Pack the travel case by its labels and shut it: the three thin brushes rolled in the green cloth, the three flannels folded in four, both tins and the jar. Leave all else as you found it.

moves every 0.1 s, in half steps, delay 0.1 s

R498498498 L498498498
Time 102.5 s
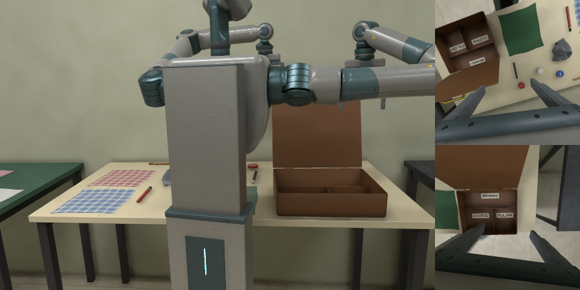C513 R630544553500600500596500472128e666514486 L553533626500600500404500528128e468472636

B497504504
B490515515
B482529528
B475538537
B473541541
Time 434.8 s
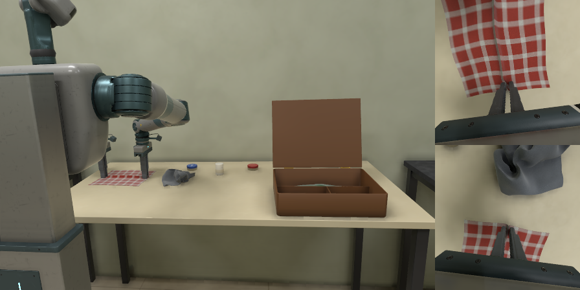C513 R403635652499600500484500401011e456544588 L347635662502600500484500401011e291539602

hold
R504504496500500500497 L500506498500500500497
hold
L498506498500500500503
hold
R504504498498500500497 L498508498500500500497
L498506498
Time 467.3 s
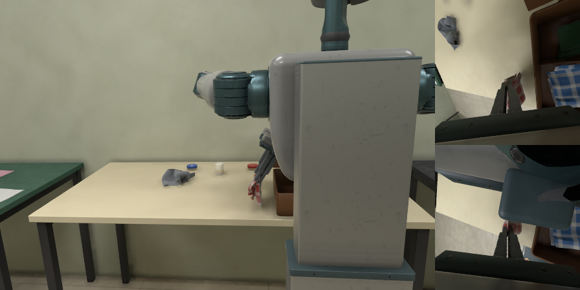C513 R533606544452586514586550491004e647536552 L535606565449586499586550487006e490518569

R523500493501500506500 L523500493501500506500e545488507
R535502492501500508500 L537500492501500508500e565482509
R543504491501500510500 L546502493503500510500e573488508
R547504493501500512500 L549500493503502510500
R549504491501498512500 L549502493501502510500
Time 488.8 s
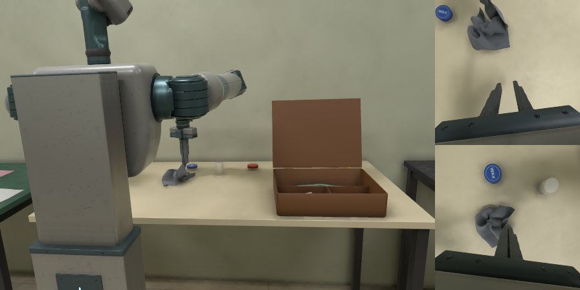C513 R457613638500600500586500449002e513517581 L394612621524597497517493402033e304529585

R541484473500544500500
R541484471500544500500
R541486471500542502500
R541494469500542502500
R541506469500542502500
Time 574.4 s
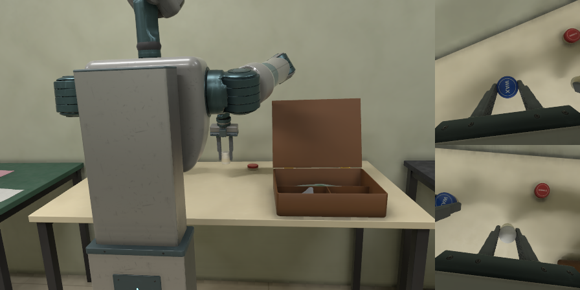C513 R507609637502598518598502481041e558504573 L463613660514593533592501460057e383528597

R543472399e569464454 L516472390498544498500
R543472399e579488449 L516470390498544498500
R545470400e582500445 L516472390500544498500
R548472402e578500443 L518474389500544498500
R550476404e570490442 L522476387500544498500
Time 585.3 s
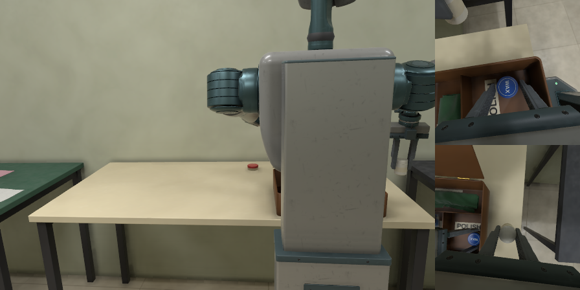C513 R669600549502598518598501481041e728512483 L633632536537593496488500401069e535545576

L480454500500502500500
L468430502
L458416505
L443410510500498498500e445434526
L429410516500494498504
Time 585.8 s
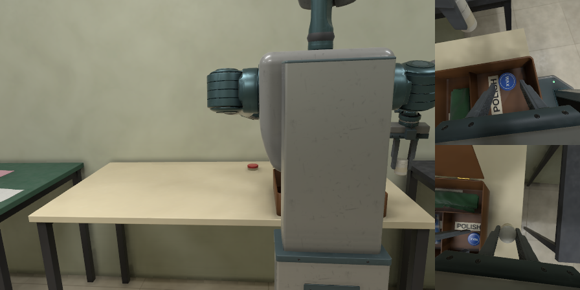C513 R669600549502598518598501481041e728512483 L627618537537593496488500401069e529536579

L414416524500492500500
L405426529500490502500
L397438533498486502497
L392450538498482502500e386454511
L388464543498478502500e384466503
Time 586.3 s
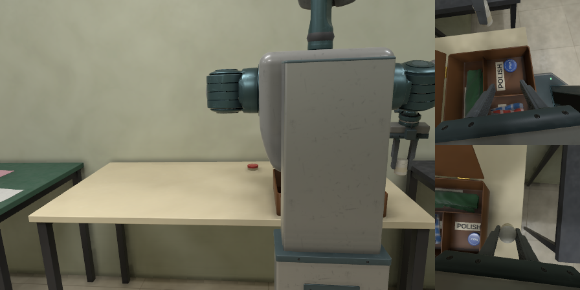C513 R669600549502598518598502481041e729512483 L609604543538593498495500400070e513526583

L386476543500474502500e383472497
L384486545500472502500
L384492547500472502500
L382494547498470502505
L384496547500470502503e376494469
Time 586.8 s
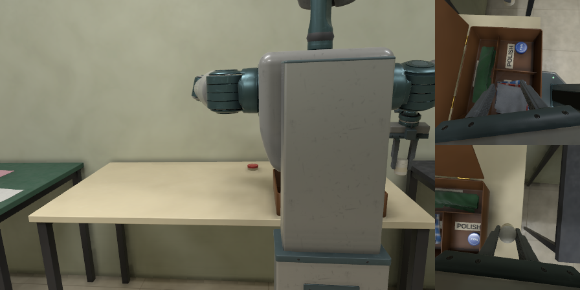C513 R669600549502598518598502481041e729512483 L585600553537593505514500401072e487521582

L384496547500470502500e375488463
L384496547500470502500e374490456
L382496547500470500500e375490445
L382496547500470500500e379492439
L385498549500468500500e384494434
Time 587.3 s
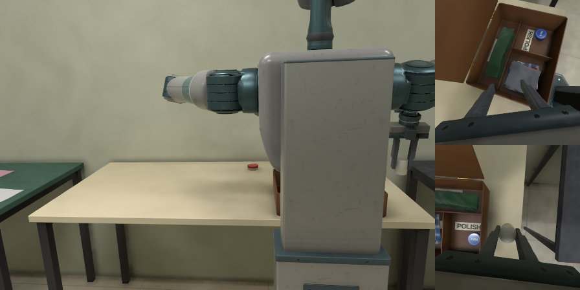C513 R669600549502598518598502481041e729512483 L561599563534593513536500407073e459520574

L389498554500468500504e392496431
L401498569500466500500e409492438
L413502584500464500500e432492449
L435504600500464500500
L452506612500462502500
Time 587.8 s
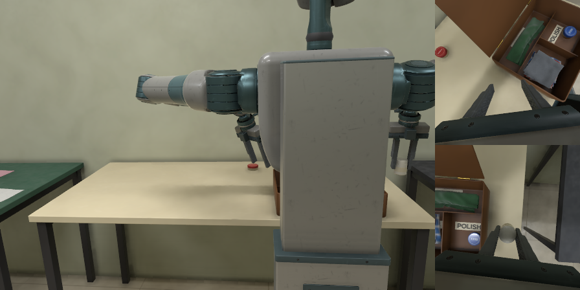C513 R668600549502598518598501481041e729512483 L540599578531593521558499418077e437518560

L465506619500462502500
L471508620500462502503e516498514
L473506620500462500500
L475506619502464500496
L479508621502466500500
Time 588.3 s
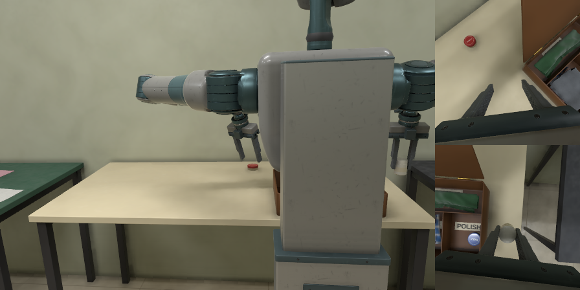C513 R669600549502598518598501481041e729512483 L532601603524593527578498437080e437518560

L483512621502468500497e540506530
L493516619502474500500
L503518620504478500500
L515520619504486500500
L521522616504490502500
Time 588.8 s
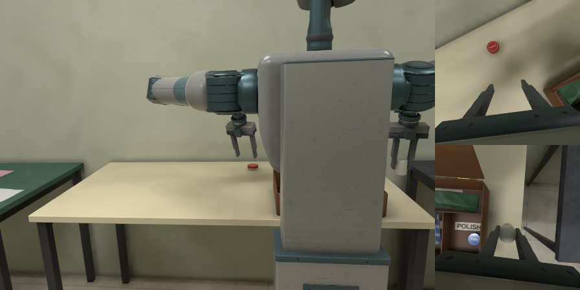C513 R669600549502598518598501481041e729512483 L531605632518593532589499455077e448521568

L524522612504492502500
L526522606e587520543
L525520598504494500500
L522518588504494500500
L518516574
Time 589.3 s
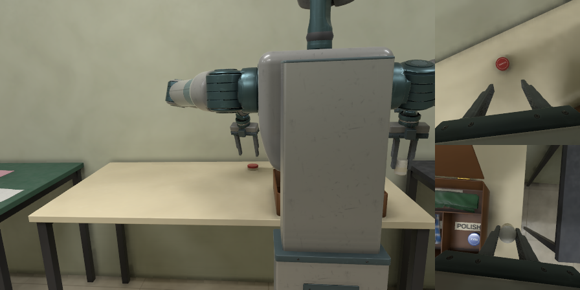C513 R669600549502598517598501481041e729511483 L536609653516593533591499459077e462524574

L515512565502496500504
L514508553
L511508541502498500500
L507506523502498500497
hold
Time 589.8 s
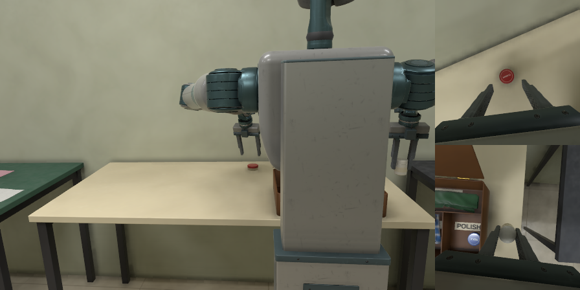C513 R669601549502598517598501481041e729511483 L539612665515593534592499461079e474528579

L498498502
hold
hold
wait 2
L503522508502500502503
L508546515502500502497
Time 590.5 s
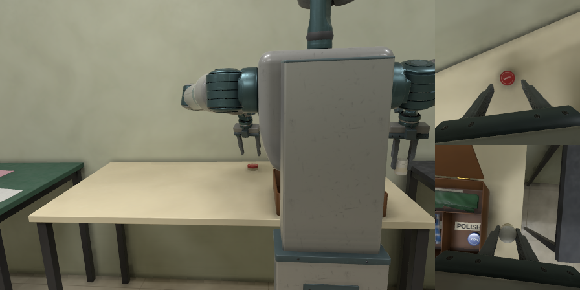C513 R669600549502598518598501481041e729511483 L539613666515593535592500462079e476529579

L511566523
L511570525500500500497
L509566525
L508558521
L506548517
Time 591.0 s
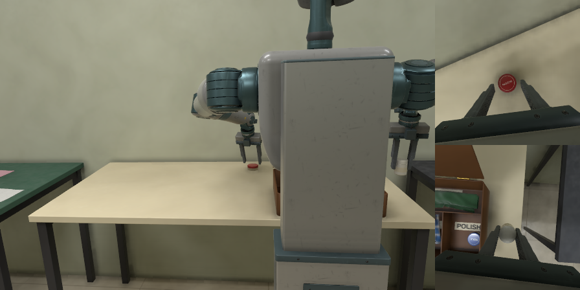C513 R669601549502598517598501481041e729511483 L541626672514593535592500462073e485537580

L504538514
hold
L498510502502498500503
hold
L498500496500500500496
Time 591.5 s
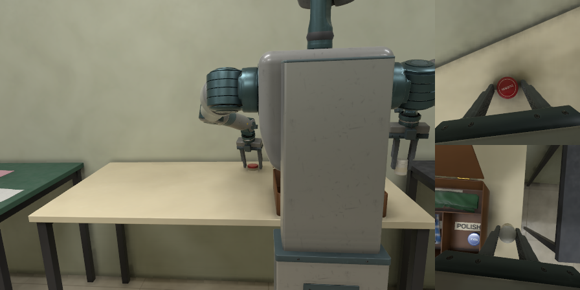C513 R669600549502598517598501481041e729511483 L542633674514593535593500462076e492543580

hold
hold
hold
hold
L498496496500500500495
hold
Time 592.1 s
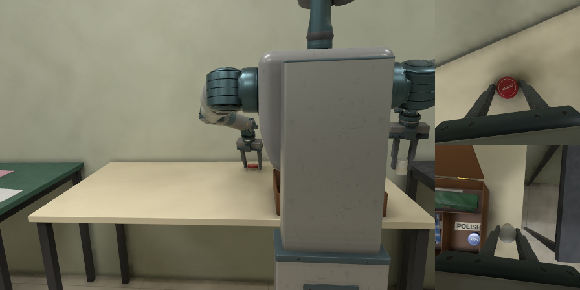C513 R669600549502598517598501481041e729511483 L542633674514593535592500462072e493543580

L498496498500500500495
hold
L500498498502500500495
L498498496
L498498496500500500495
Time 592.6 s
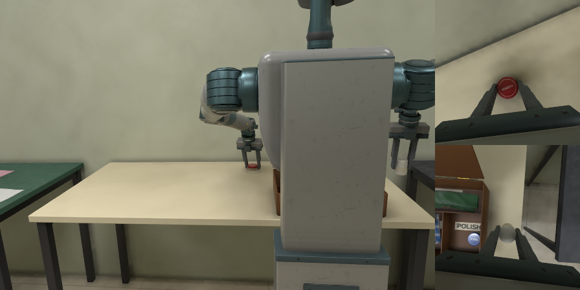C513 R669600549502598518598501481041e729511483 L542633674514593535592501462058e492543580

hold
L498498496500500500495
hold
hold
hold
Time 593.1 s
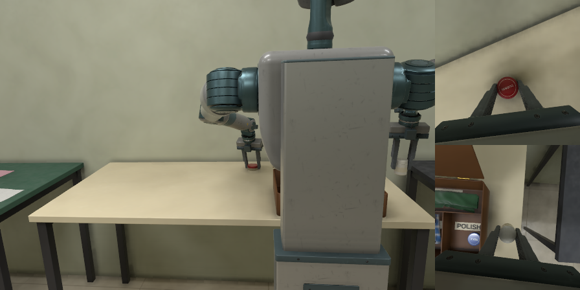C513 R669600549502598518598501481041e729511483 L542633674514593535593501462057e492543580

L495480492
L492460485
L487436473
L481424460498500498500
L477424436498502498500
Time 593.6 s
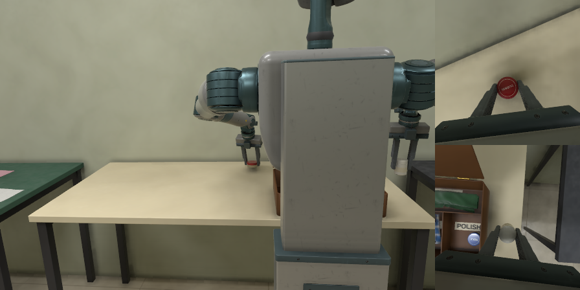C513 R669601549502598517598501481041e729511483 L541626672513592536593501462057e487539580

L472430413498506498500
L470444393498508498500e395448475
L467454381498508500500
L468460377496508500500
L468464377496510500500
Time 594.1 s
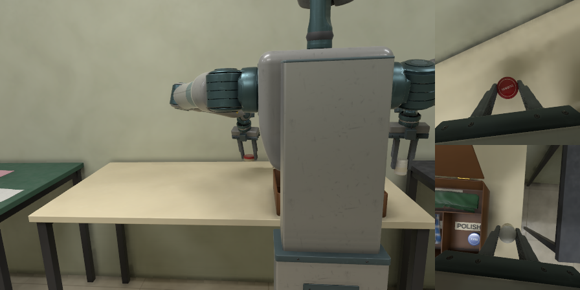C513 R669600549502598517598501481041e729511483 L535614652515592535591501458057e465527576

L468464377496510500500
L470464377498510498500
L476468374498514500500e427474458
L486472373498518500500
L500476371496526500500
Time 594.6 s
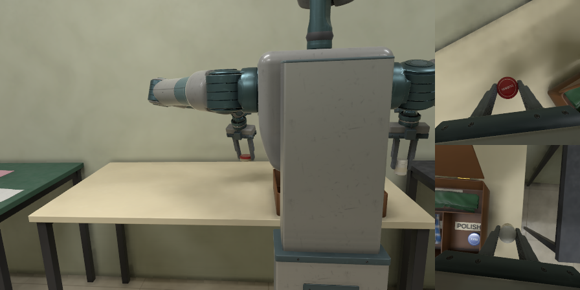C513 R668600549502598517598501481041e729511483 L530607626518593533587501451057e446522566

L510482370496530500500
L520486371496536500500
L524488373498538500500e478494482
L526488372498540500500e482492486
L528488372498538498500e489494489
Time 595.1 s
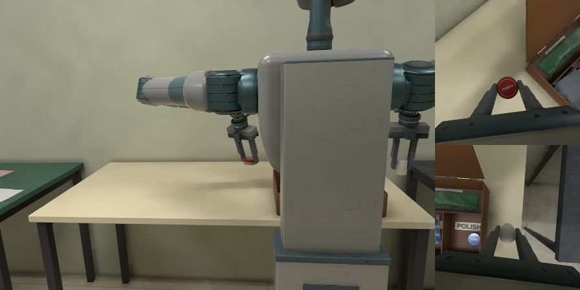C513 R669600549502598517598501481041e729512483 L533603600524593527574501432057e437520560

L532490372498540498500e495500494
L539492375500540498500e506502503
L556494387500538500500
L576496401500538500500
L596500419498536500500
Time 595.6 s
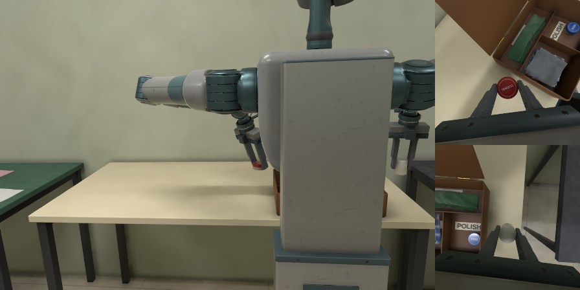C513 R668600549502598518598501481041e729511483 L542602574531593520552501415057e437519560

L609500434498534500500e610506570
L616502441498532500500e625506571
L616502443500530500500e632502566
L617500445500530500500
L615502445500530500500
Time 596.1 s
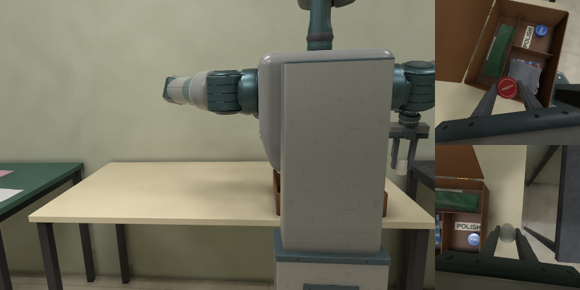C513 R669600549502598517598501481041e729512483 L565602561534594511530500405057e459521574

L615502445500532498500
L615502445500530498500e630508532
L614502443500530496500e631508522
L615502445500530496500e627506516
L613510445500530496500e624514508
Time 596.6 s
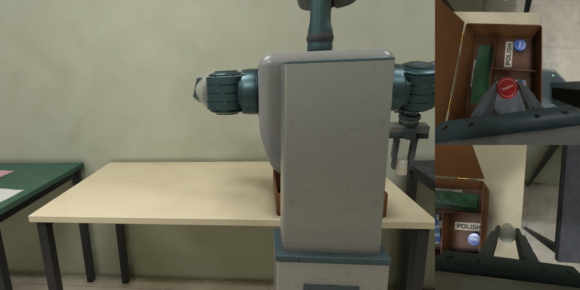C513 R669600549502598517598501481041e729512483 L590603550536593503508500400057e488522582

L609524448502528496500
L595544453502524496500
L578566461500518498500
L555580470500510498500
L536582480500506498500e543566485
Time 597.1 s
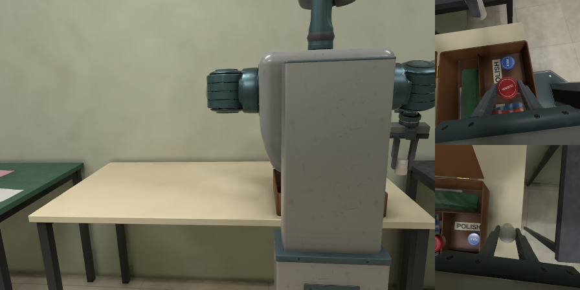C513 R669601549502598518598501481041e729512483 L611612540537593496490500401057e512529583

L521576488e525558487
L509568493e515548488
L504558496
L500546496
L498528498
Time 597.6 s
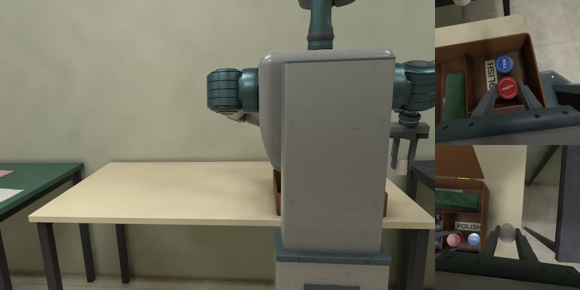C513 R669600549502598518598501481041e729512483 L616627538537593495488500401057e518541580

L498512498
hold
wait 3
L498500498
L498502498
L498504498
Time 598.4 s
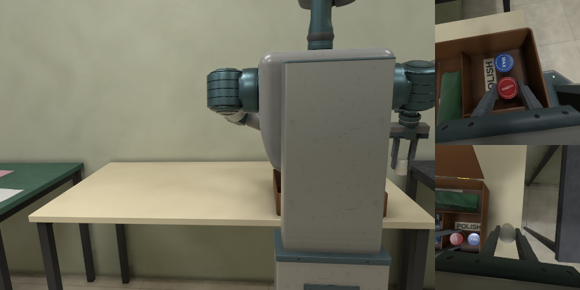C513 R669600549502598517598501481041e729512483 L616630538537593495488500401057e518544579

L498506498
L498506498
L498506498
L498504498
L498504498
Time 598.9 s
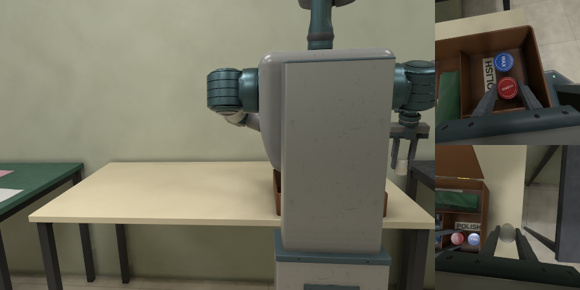C513 R669600549502598518598501481041e729512483 L616632538537593495488500401057e518545579

L498498498
hold
hold
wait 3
L498498498500500500515
L498498498500500500512
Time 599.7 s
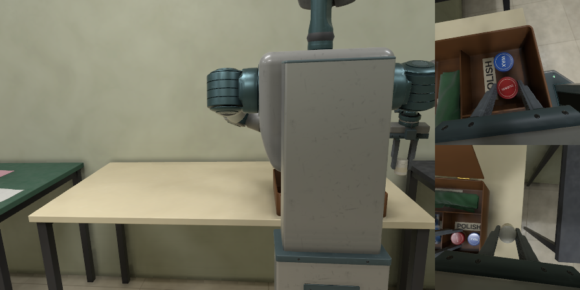C513 R669600549502598518598501481041e729512483 L616632538537593495488500401057e518546579

hold
hold
hold
hold
R496498498 L492478499
R494498499 L482456500
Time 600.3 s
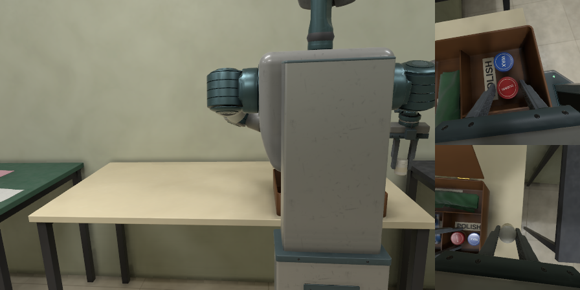C513 R669601549502598518598501481041e729512483 L615631538537593495488500401069e518545579

R490496499 L472432503
R486496498 L462418504e468434518
R474496499 L445414508500500502500
R462498500 L425418514500500502503
R448498504 L408430520
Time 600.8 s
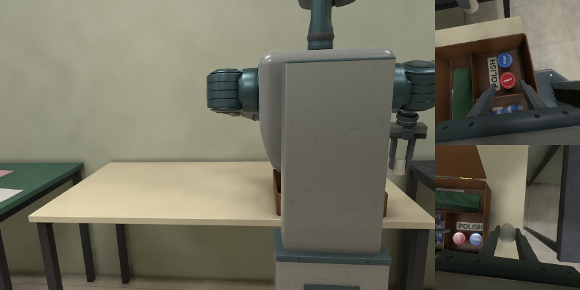C513 R666601549502598518598501481041e728511485 L608617539537593496488500401070e513535582

R438498505 L396442524498498504495
R432498505 L390450524e391440498
R432500503 L390452524498498504500
R432502505 L388456524498496504500
R432504503e465490580 L388460524499496506500
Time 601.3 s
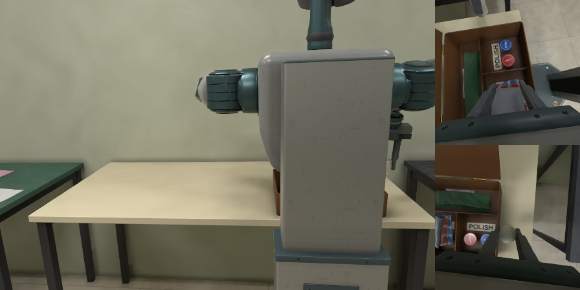C513 R653601551502598517598501481041e724510499 L586605545535593496489499401067e490523583

R432508503 L384470525499496508500
R434512505 L382480525499496508497e385462462
R434518505 L380488525499494510500e385464458
R434520505 L380492525499494510500e390466452
R434520505 L380492525499494510500
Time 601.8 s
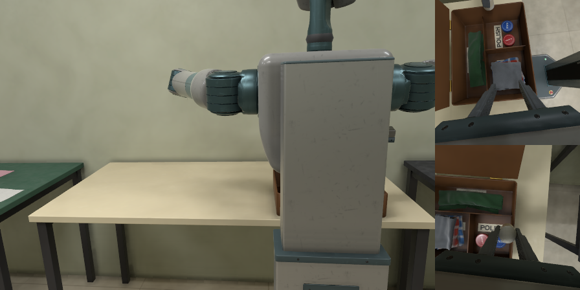C513 R639604552502598517598501480041e716510516 L562600551531595496493498400064e465514576

R436524505 L380496525499494510500
R442530504 L386494523499494510500
R452540505 L392496522499494510497e415480439
R468554504 L403496519499492512507e432484447
R482566504 L417498517499492512500e441488454
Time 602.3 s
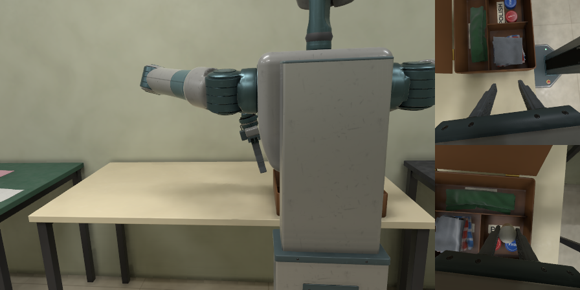C513 R627611554502598517598501481041e705514531 L537599556524597497497497400061e442509563

R492568503 L431498514499492510500e453494461
R496562502 L443498510499492508500
R498552500 L454498507501494508500
R500540500 L464498506501496506500
R500526500 L478498502
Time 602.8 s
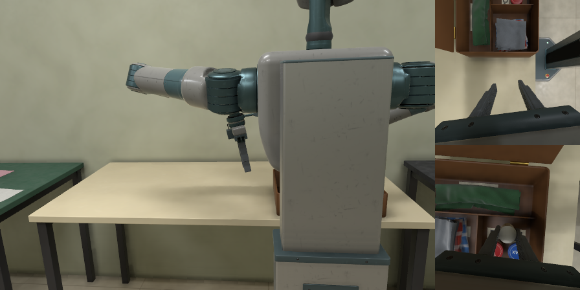C513 R626624555502598517598501481041e702524535 L524599559519598498503497400061e431508554

L490498501500498502500
hold
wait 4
L502500498
hold
hold
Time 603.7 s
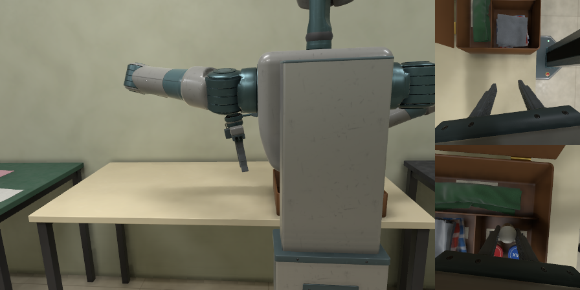C513 R626627555502598517598501481041e701527535 L522599560517598498504497400061e430508553

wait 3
R500500498
R500502498
R500504498
R500506498
R502506498
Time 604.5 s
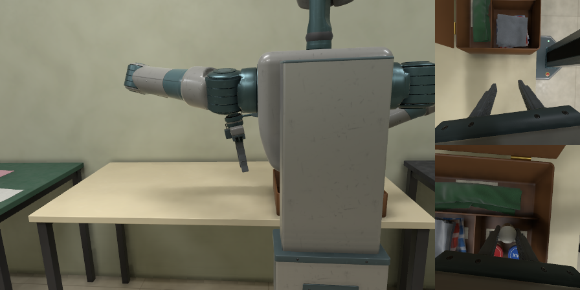C513 R626627555502598517598501481041e701527535 L522599560517598498504497400061e430508553

R502506498
R502504498
R500504498
R500498498
hold
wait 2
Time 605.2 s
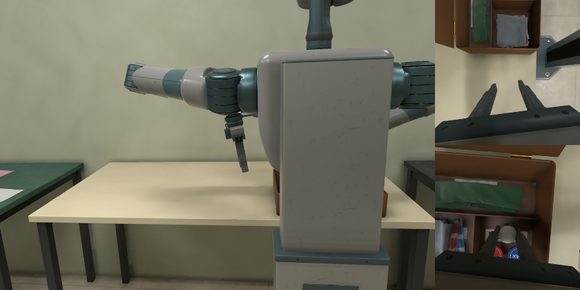C513 R626628555502598517598501481041e701528535 L522599560517598498504497400061e430508553

hold
hold
R500498498500500500516
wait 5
L500496498
R500490498e498490502 L500488498e502492502
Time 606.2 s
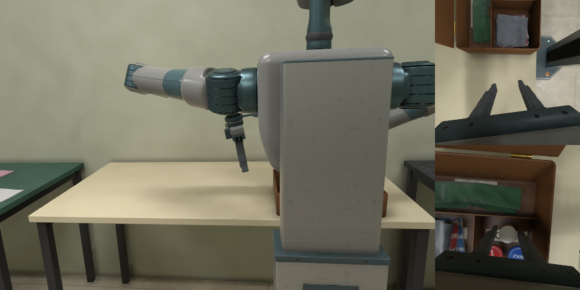C513 R626628555502598517598501481057e701528535 L522599560517598498504497400061e430508553

R500476498e498476502 L500476498e502478502
R500460498e498460502 L500462498e502462502
R500446498e500450500 L500448498e502452502
R502434498e500440500 L502434498e500444500
R502440498e500444500 L502438498e500446500
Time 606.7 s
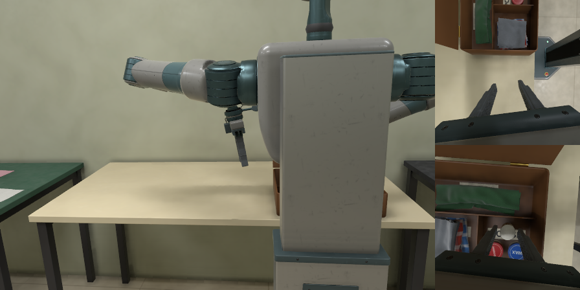C513 R626621555502598517598501481057e701522535 L522592560517598498504497400061e430502553

R500448498e500450500 L500448496e502452502
R500450498e498452500 L500448496e502450502
R500446498e498448500 L500446498e502448502
R500444498e498446502 L500444498e502446502
R500448498e498450502 L500448498e502450502
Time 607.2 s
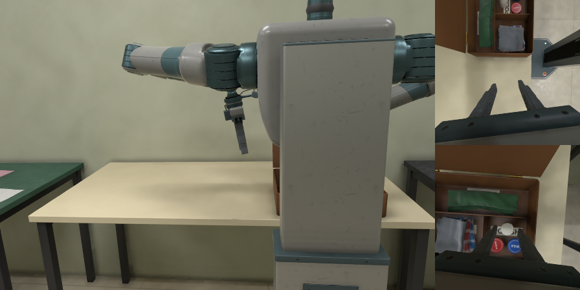C513 R626610555502598517598501481057e701511535 L522580560517598498504497400061e430491552

R500452498e498452502 L500452498e502454502
R500452498e498452500 L502452498e502454502
R500450498e498452500 L502452498e502452502
R500454498e500456500 L500454498e502456502
R502454498e500456500 L500454498e502456502
